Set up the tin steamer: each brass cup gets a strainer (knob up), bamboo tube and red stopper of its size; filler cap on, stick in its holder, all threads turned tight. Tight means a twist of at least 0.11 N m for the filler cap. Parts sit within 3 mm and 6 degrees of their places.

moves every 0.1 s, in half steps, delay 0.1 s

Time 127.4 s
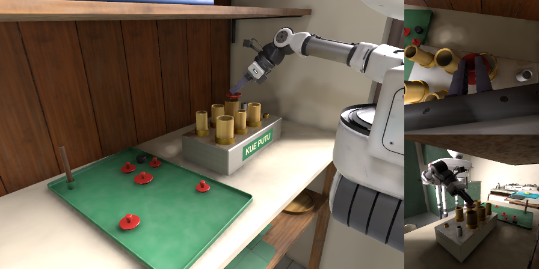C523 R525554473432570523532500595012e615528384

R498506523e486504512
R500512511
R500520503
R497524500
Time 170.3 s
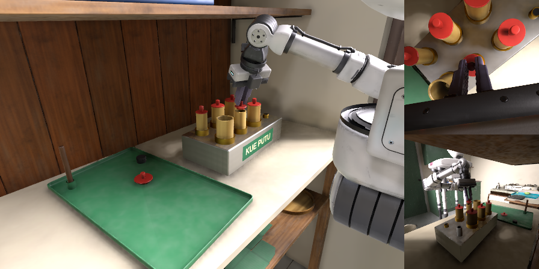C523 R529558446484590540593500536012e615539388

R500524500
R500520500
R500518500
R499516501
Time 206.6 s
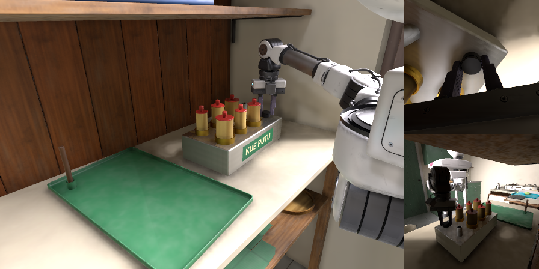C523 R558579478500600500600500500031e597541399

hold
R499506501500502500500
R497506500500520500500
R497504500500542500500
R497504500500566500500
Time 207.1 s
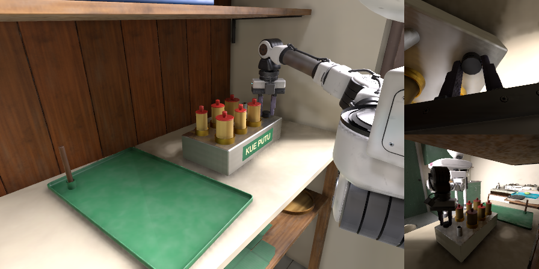C523 R558579478499600500599501489031e597541399

R499504501500584500500
R500504500500594500500
R500504500500596500500
R500504500500596500500
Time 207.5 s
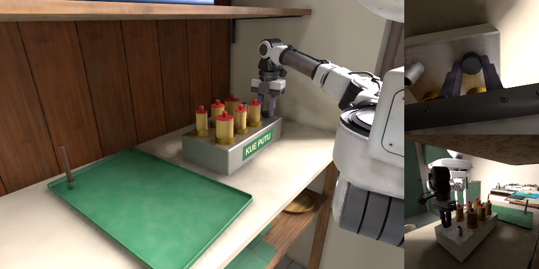C523 R558579478499600500575501433031e597543399

R500502500500594500500
R499502499500594500500
R499504499500596500500
R500504500499596501500
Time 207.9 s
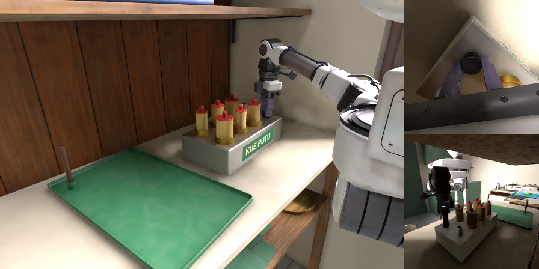C523 R558579478499600501513501401031e597545400

R501504499499594501500
R500504497500594500500
R500502497499594499500
R500504497497594500500
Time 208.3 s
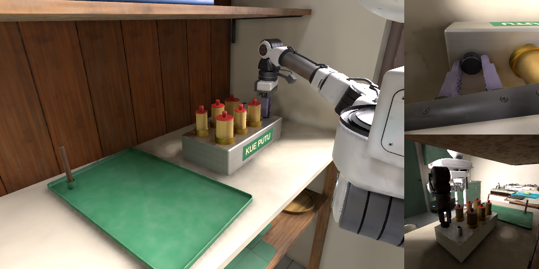C523 R558579478500600501445500416031e596547400

R500504497499594501500
R500502497499594501500
R500504497499594501500
R500504497499594501500
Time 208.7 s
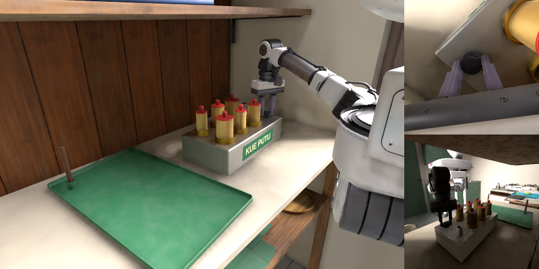C523 R558579479500600501404500472031e595549401

R498504496499596501500
R498504496499596501500
R498504496499594501500
R498504496499594501500
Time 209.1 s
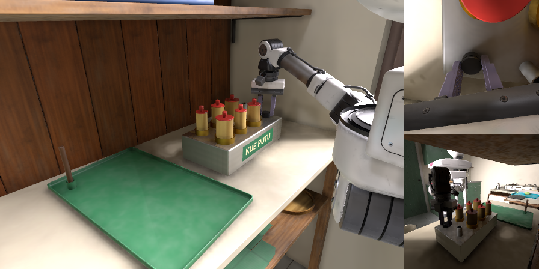C523 R558579479500600501409500541031e594552401

R497502497499594501500
R497502497499594501500
R497504497499594501500
R497504497499594501500
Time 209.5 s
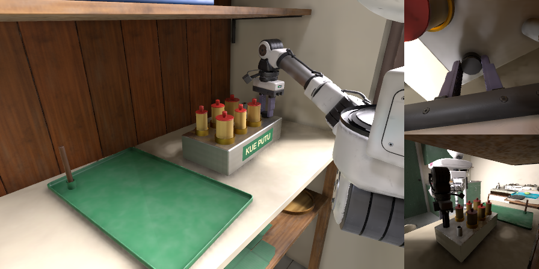C523 R558579478500600501458500591031e592555402

R497502497500594503500
R497504497500586503500
R497504497499572501500
R497504497500550500500
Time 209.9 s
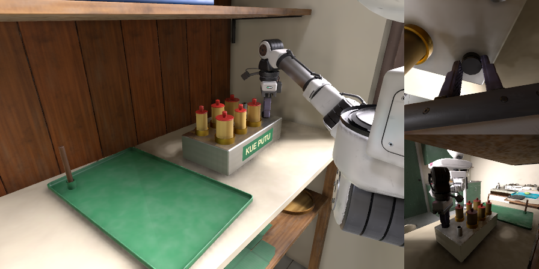C523 R558579478500600500522500598031e591557402

R497504500500524500500
hold
hold
R500500500500500500514
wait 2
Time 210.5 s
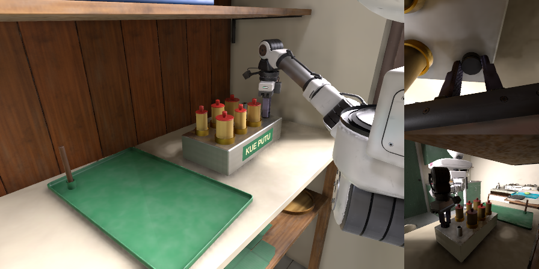C523 R558579478500600500538500592031e591557402

hold
hold
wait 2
R500500500
R499498499499498501500e506490497
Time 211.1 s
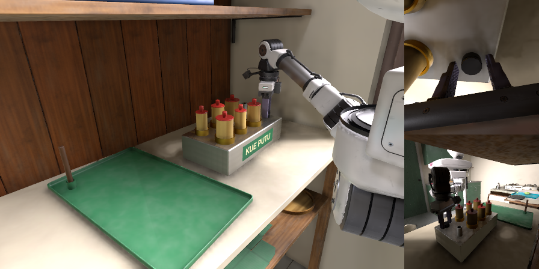C523 R558579478500600500538500592045e591557402

R499498499499478501500e513476495
R500498500500454500500e518466495
R499500501500430500500
R499500501500410500500
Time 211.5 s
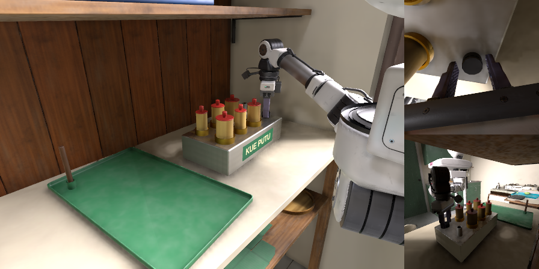C523 R558579478500600500522500598045e594553401

R500500500500402500500
R501502499500400500500
R500500500499400501500
R500500500499398501500
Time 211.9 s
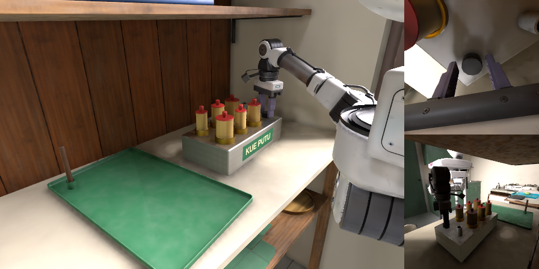C523 R558579478500600500453500588045e594551401

R500500500500398500500
R500500500500400500500
R500500500500400500500
R500500500501398501500
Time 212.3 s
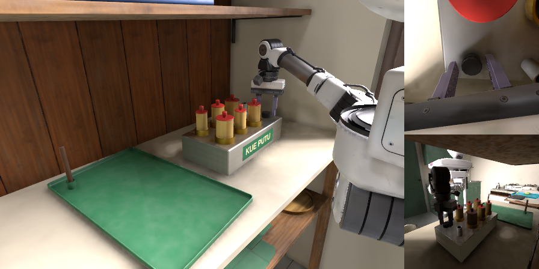C523 R558579478500600500405500532045e594551401

R500500500501398501500
R500500500500400500500
R500500500499400499500
R500500500500400500500
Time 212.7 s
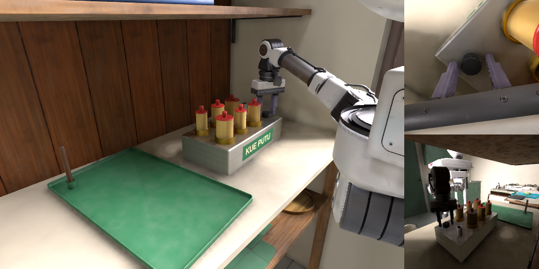C523 R558579478499600500409499458045e595551401

R500500500500398500500
R500500500500398500500
R499500499500400500500
R500500500500400500500
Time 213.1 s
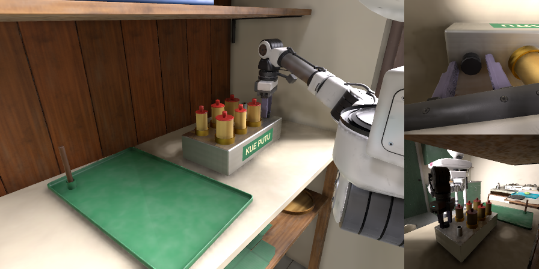C523 R558579478500600500464500407045e594550401

R500500500500398500500
R500500500500398500500
R500500500500400500500
R500500500499402501500
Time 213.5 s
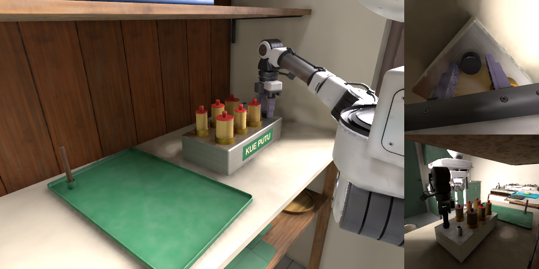C523 R558579478500600500538500407045e595550401

R500500500499416501500e518432484
R500500500500436500500
R506496500501466501500
R499502501501488501500
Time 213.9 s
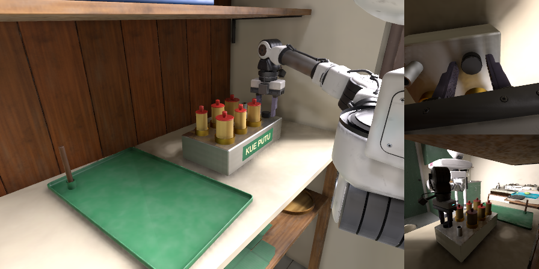C523 R558579478500600499585500447045e597541399

R500502500500498500500
hold
R500500500500500500460
R500500500500500500460
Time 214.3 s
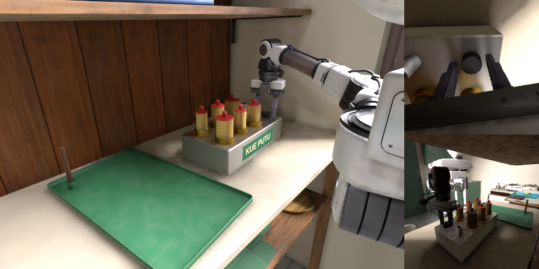C523 R558579478499600500588500452045e597541399

R500500500500500500460
R500500500500502500460
hold
R500502500500500500500
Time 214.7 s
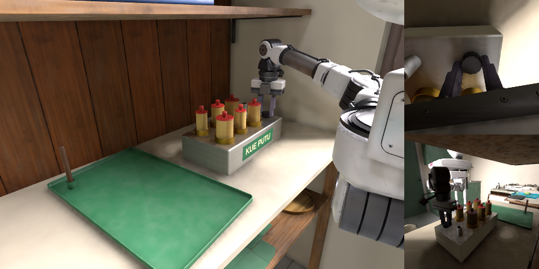C523 R558579478499600500587500451030e597542399

hold
R500504500
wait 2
R500506500500502500500
R500504500500522500500
R500504500500546500500
R500504500500570500500
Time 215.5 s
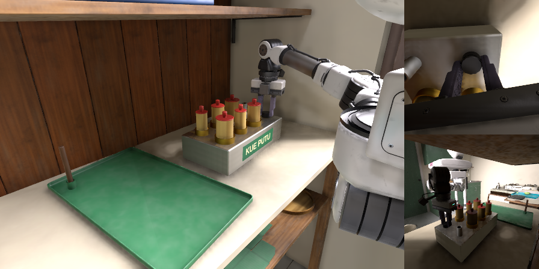C523 R558579478499600500584500446030e597542399

R500504500500586500500
R500504500500594500500
R500504500499596499500
R501504499499598499500
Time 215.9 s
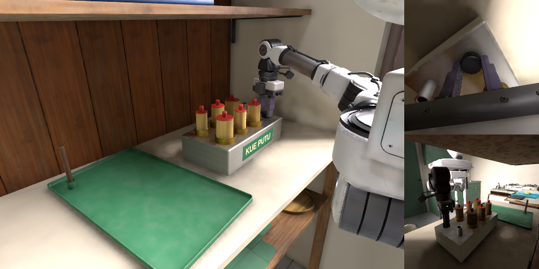C523 R558579478499600500539500408030e597543399

R501504499500598500500
R501504499499596499500
R501504499499596499500
R501504499500598500500
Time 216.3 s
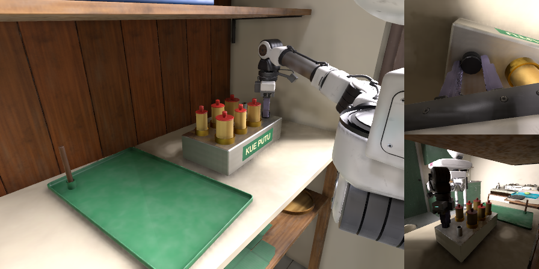C523 R558579478500600500469500405030e596545400

R501504496499598499500
R501504496497596500500
R501502496497596500500
R501504496499596499500
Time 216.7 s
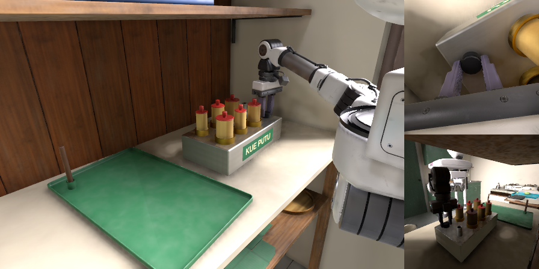C523 R558579479499600500414500449030e595547400

R500504494499596499500
R498502496497598500500
R498502496499588501500
R498502496500572500500
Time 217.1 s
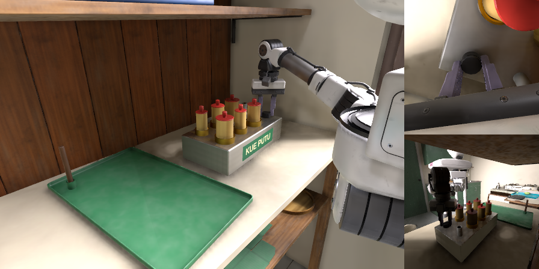C523 R558580479500600500402500518030e595550401

R498502496497558500500
R498504496499546501500
R498504496499540501500
R498504496497538500500
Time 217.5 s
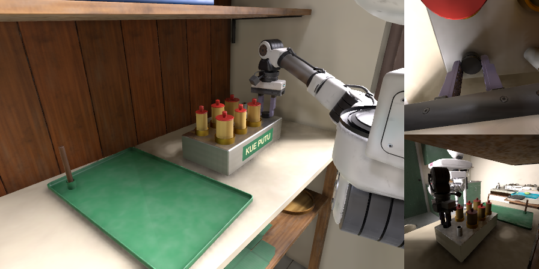C523 R558580479500600501420499559030e594552401

R497504497497538500500
R497504497499538501500
R497504497499538501500
R497504497497538500500
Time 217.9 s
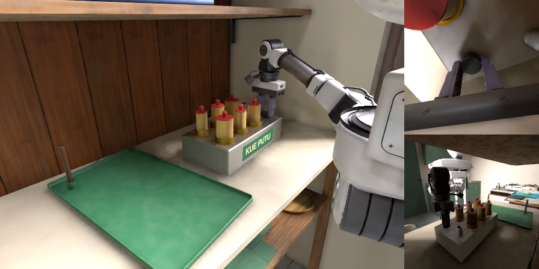C523 R558580479499600500440499580030e594553401

R497504497499538499500
R497504497500538500500
R497504497499532501500
R497504497499522501500
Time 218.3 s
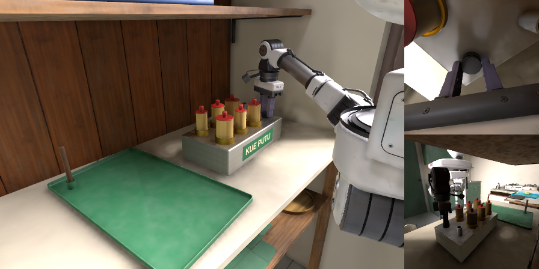C523 R558580478500600501464499593030e593554401

R500500500500498500500
hold
hold
hold
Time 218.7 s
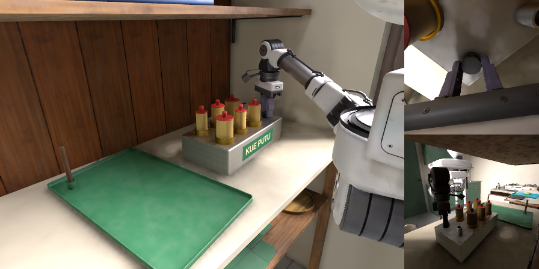C523 R558580478500600500468500595030e593554402

hold
R500500500500510500500e506492497
R500500500500518500500e508484497
R500500500500514500500
hold
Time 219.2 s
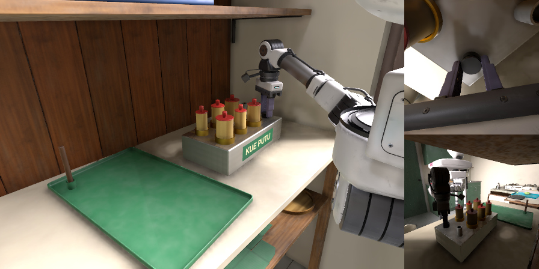C523 R558580478500600500474500597030e594553401

hold
R500500500500502500514
hold
hold
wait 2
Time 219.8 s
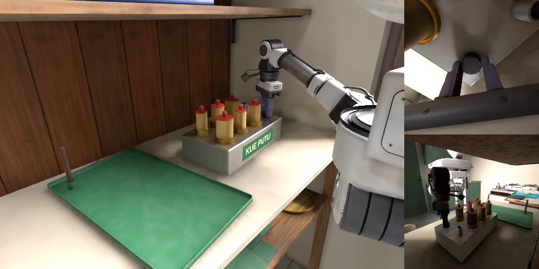C523 R558580478500600500476500597036e594552401

hold
R500496500
R500478497
R500460489e511458494
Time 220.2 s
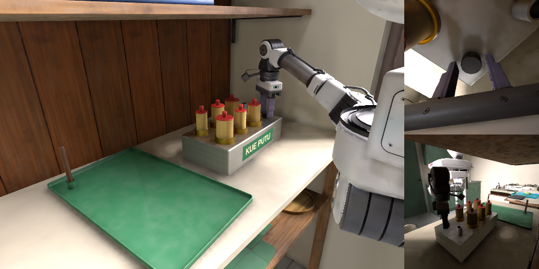C523 R558579478500600500477500597044e594552401

R503458465e541454478
R510466438e563462466
R508476414499500501500e580464452
R506482398499500504500e586454439
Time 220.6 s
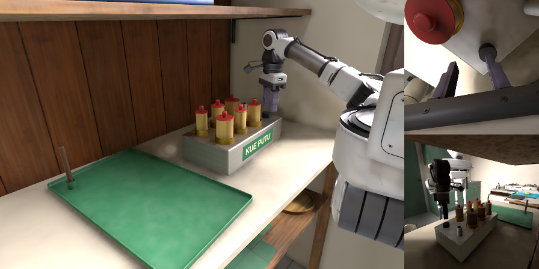C523 R559571469500600501477499597044e601544397

R503484390497498506500e585444426
R499486388496498507500e572440425
R492488390496500510500e561450428
R486490390496500510500e552476437
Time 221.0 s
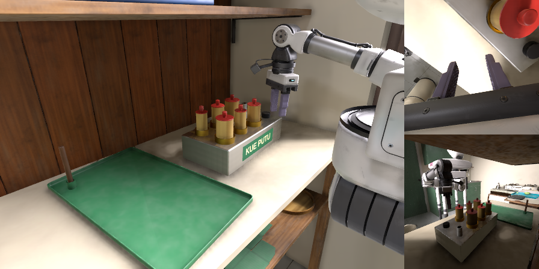C523 R560567445496600500476499597044e619533382

R478490390495498511500e544500448
R468490395496498513500e536508457
R455488399495498514500e528512468
R441488405495498517500e518514481
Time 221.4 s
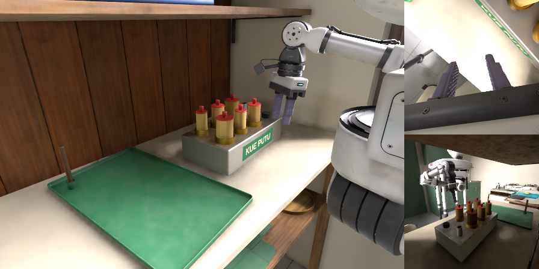C523 R554565422487599497476499597044e629530370

R425490417493498519500e504510498
R411490431493496521500e490508516
R398490447493496521500
R392490460493496521500
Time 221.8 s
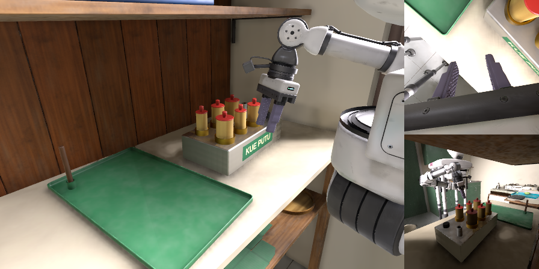C523 R537563405474596493474500596044e630532369

R386492474493498521500
R387494486493498521500
R385494493495496520500e440504559
R385494498495496520500e438502557
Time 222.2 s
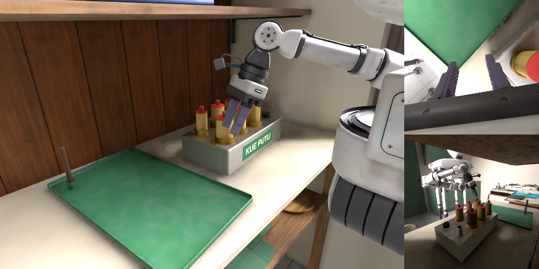C523 R513561400461591487472501596044e621533381

R384494503495498520500e431504555
R384496505496498518500e430510552
R386496507496498518500e429512548
R386496507496498518500e425510544
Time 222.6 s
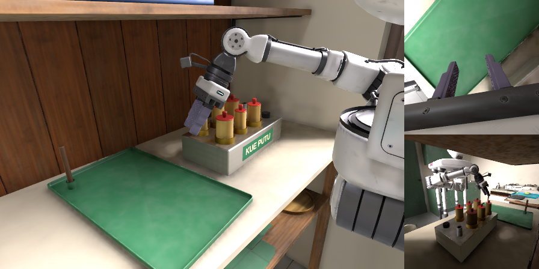C523 R488560401449585483469501595044e606534393

R386496507496498518500
R387496505495498517500
R386496504496498516500
R386498504496498516500
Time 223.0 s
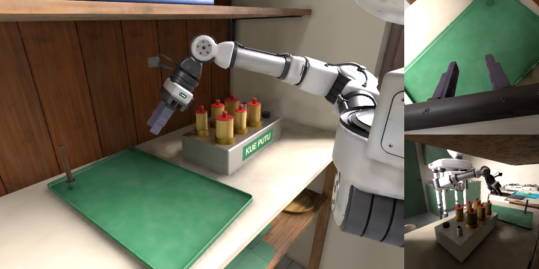C523 R464559401440577479468501595044e588536402

R387498503496498516500e413514522
R387496503496498516500e413510516
R387498503497498514500e408512512
R387500503496498513500e405514506
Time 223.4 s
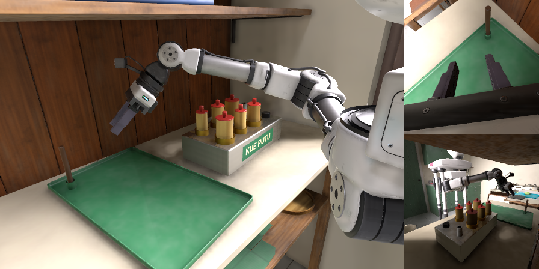C523 R439559402433570475466501594044e569539407

R387502503497500511500
R388502504497500511500
R394506507499498510500
R404514511497500509500
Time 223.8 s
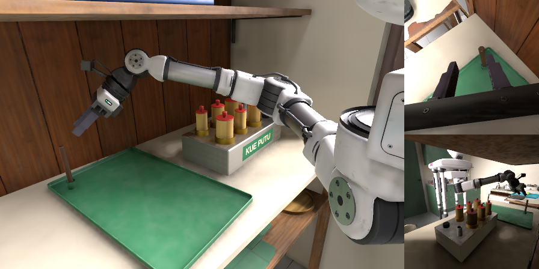C523 R415559402428564472464501593044e547542407

R429520510499500507500
R458524507
R482518505
hold
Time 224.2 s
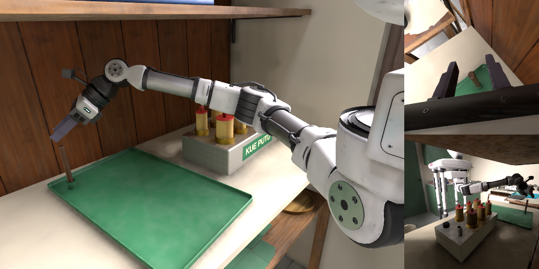C523 R402564403426561471464500593044e533547405

hold
hold
Re508480500
Re510454498
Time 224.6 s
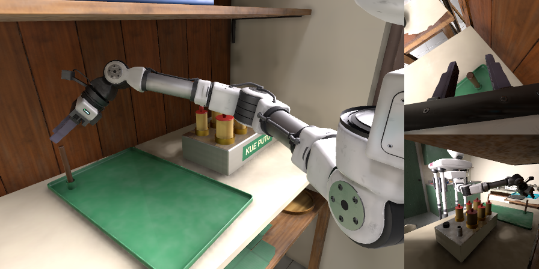C523 R402564404426561471464500593044e533548405

R500498500e510442496
Re507442493
R500500500e504442490
Re503446489
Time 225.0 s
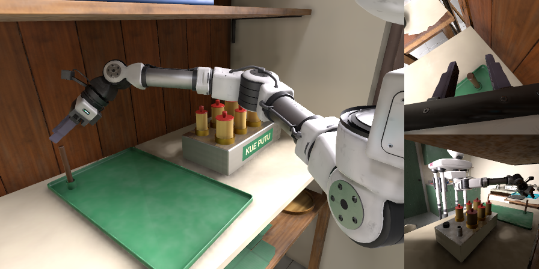C523 R402564404426561471464500593044e534537404

Re501452487
hold
hold
Re500494497
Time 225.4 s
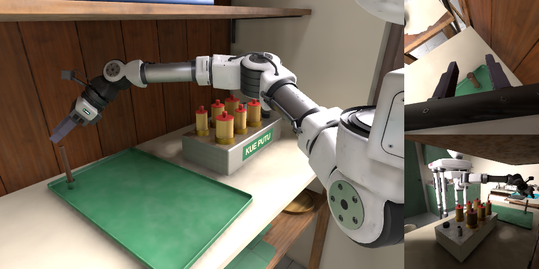C523 R402564404426561472464500593044e534527402

hold
hold
R505510491500500500487e507512507
R508522486e514522511
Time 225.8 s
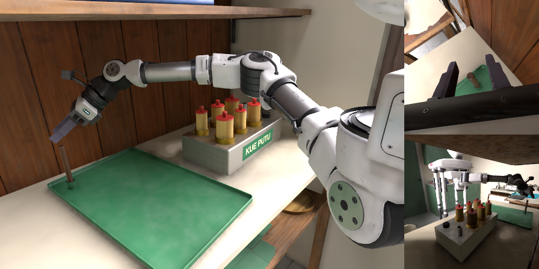C523 R402564403426561472464500593044e534527401

R505540489
R501554496
R500558500
R500554500
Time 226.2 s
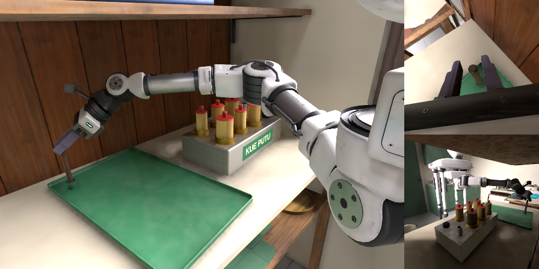C523 R403574401426561471464500593031e536532403

R500548500
R500546500
R500546500e497522503
R500542500e499518501
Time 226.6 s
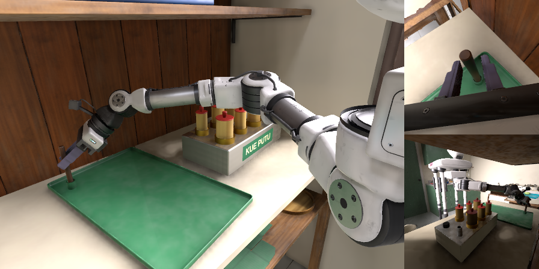C523 R403584401426561471464500593031e536538405

R500526500e499514501
Re500502500
hold
hold
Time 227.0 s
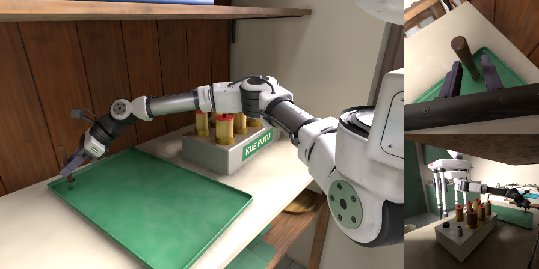C523 R403589402426561471464500593031e535541405

R500500500500500500468
hold
hold
hold
hold
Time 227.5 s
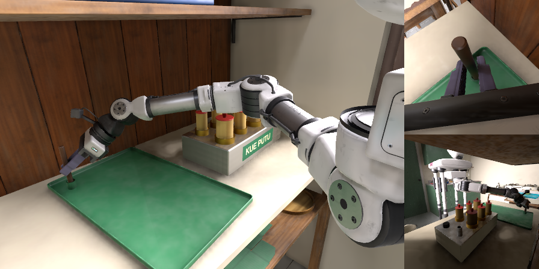C523 R403589401426561471464500593013e535541405

hold
R500496500
R500476500
R500452500
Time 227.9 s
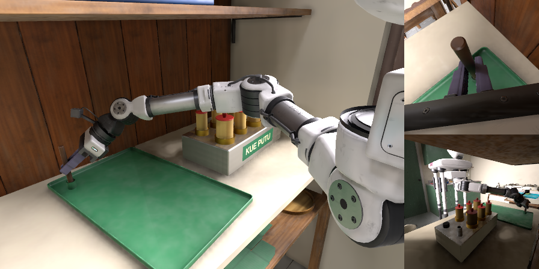C523 R403588401426561471464500593012e535541405

R504434498
R513428498
R535438498e537456499
R558456497500504500500
